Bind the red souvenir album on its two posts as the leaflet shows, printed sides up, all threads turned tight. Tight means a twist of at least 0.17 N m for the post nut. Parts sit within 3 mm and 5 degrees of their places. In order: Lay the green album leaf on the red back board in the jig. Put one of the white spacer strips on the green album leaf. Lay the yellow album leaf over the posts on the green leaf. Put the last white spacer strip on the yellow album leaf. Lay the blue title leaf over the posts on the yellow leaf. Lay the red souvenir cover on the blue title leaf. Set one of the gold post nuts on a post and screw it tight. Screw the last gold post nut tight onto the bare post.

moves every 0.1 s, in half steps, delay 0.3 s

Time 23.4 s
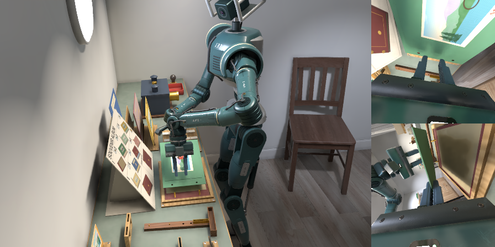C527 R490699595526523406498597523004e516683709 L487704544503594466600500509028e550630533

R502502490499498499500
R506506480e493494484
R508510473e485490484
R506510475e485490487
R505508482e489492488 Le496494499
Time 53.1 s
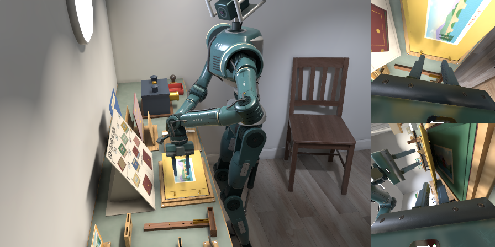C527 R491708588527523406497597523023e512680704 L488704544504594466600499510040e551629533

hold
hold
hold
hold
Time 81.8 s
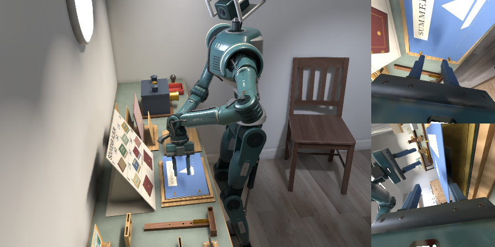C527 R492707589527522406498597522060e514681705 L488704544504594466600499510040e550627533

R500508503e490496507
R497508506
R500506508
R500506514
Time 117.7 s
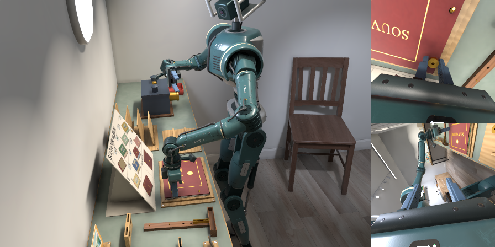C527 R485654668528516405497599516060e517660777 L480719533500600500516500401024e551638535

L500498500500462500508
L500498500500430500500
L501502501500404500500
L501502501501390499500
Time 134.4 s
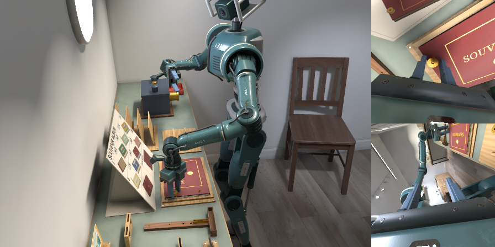C527 R485654668528516405497599516060e517660777 L480719533500600500552500586032e552641536

L500500500500386500500
L500500500501386499500
L500500500501388499500
L500500500500388500500
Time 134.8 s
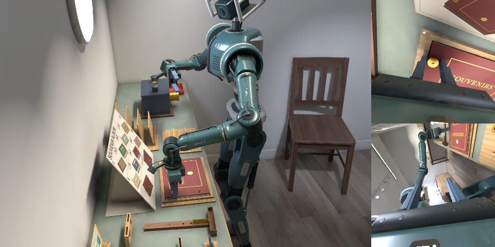C527 R485654668528516405497599516060e517659777 L480719533500600500471500596032e553643537

L500500500500388500500
L500500500501386499500
L500500500501386499500
L500500500499388499500
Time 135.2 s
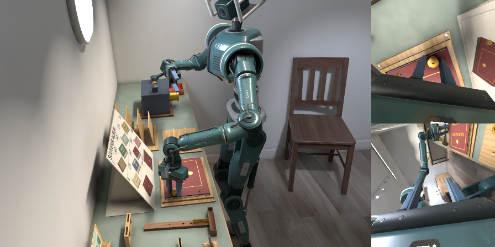C527 R485654668528516405497599516060e517659777 L480719533499600500410499543032e554646539

L500500500499388499500e501516507
L499500499500386500500
L500500500500386500500
L500500500500388500500
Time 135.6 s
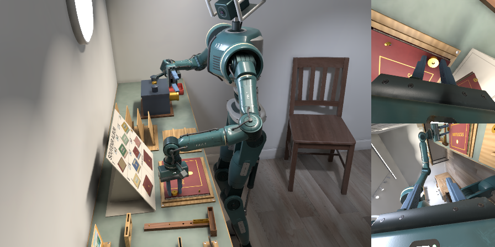C527 R485654668528516405497599516060e517659777 L480718533500600500407500462032e554650541

L500500500500396500500
L500500500500432500500
hold
hold
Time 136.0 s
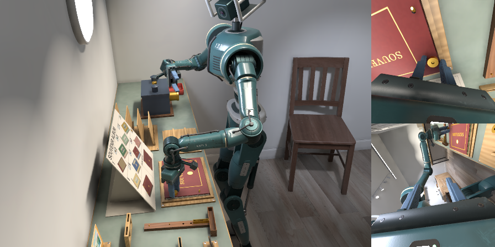C527 R485654668528516405497599516060e516660777 L480719533500600500465500406032e555655543

hold
L499500499500516500468
L500500500500536500500
L500500500500566500500
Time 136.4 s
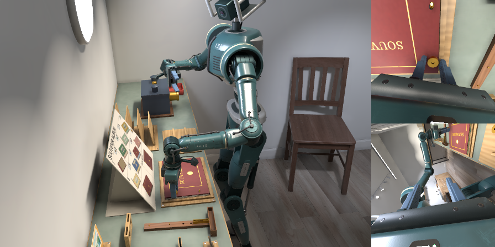C527 R485654668528516405497599516060e516660777 L480719534500600500485500401032e555657545

L500500500500594500500
L500500500500606500500
L500500500500608500500e497470483
L500500500500610500500
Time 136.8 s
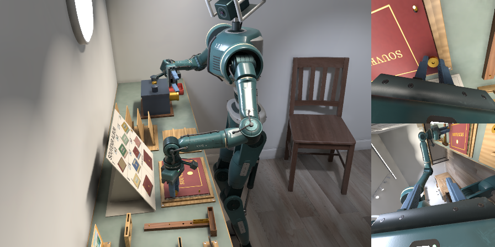C527 R485654668528516405497599516060e516660777 L480719534500600500451500413024e554655544

L500500500500610500500
L500500500499608501500
L500500500500608503500
L500500500501610501500
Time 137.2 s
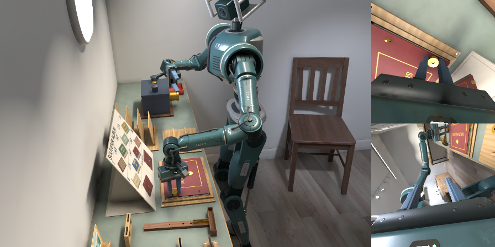C527 R485654668528516405497599516060e516660777 L480719533500600500403500475024e554650540

L500500500500610500500
L500500500499610501500
L499500501499610501500
L499500501500610500500
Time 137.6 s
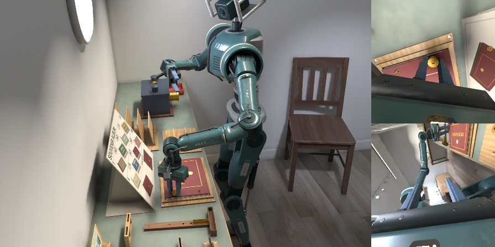C527 R485654668528516405497599516060e516660777 L480719533500600500415500552024e553646539

L500500500500608500500
L500500500500608500500
L500500500500610500500
L500500500501610501500
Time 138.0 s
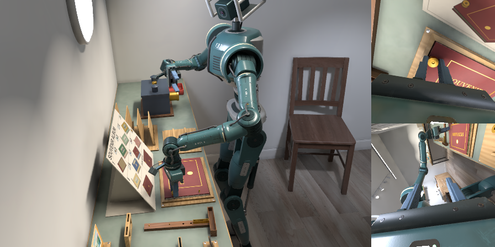C527 R485654668528516405497599516060e516660777 L480719533500600500478500598024e553644537

L501500501501610501500
L501500501499612501500
L500500503499604501500
L501500501500566500500
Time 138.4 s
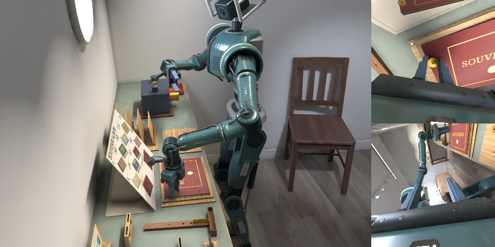C527 R485654668528516405497599516060e516660777 L480719533500600500554499584025e552642537

hold
hold
hold
L500500500500518500500
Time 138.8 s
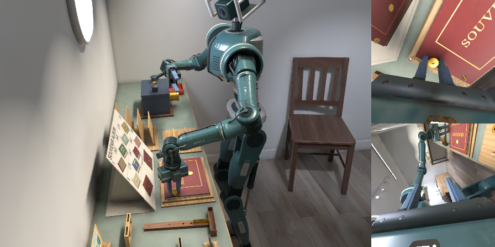C527 R485654668528516405497599516060e516660777 L480719533500600500592500539024e552640536

L500500500500532500500
L500500500500524500500
hold
hold
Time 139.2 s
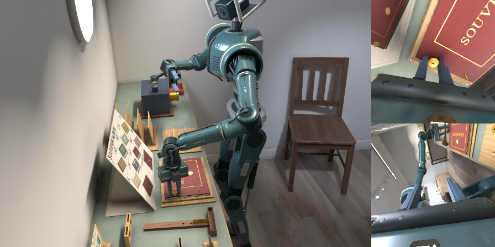C527 R485654668528516405497599516060e516660777 L480719533500600500595500531024e552640536

L500500500500518500500
L500500500500532500500
L500500500500524500500
L500500500500510500500
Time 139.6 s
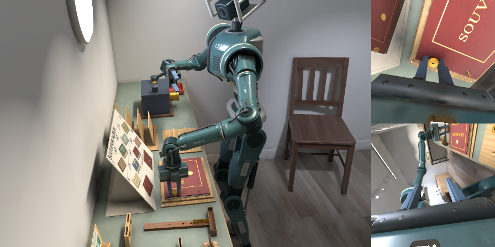C527 R485654668528516405497599516060e516660777 L480719533500600500597500523024e552640536

hold
hold
L500500500500502500516
L500498500
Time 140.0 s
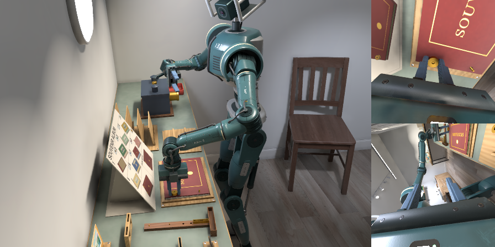C527 R485654668528516405497599516060e516660777 L480719533500600500599500510024e551640536

hold
hold
hold
hold
L501496501
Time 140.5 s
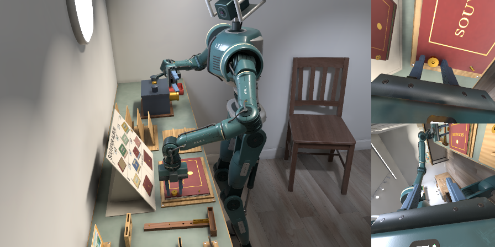C527 R485654668528516405497599516060e516660777 L480718533500600500600500509040e551640536

L501486501500498500500
L503476509500494500500
L504470521500488500500
L506472535500482500500
L509480550500472500500
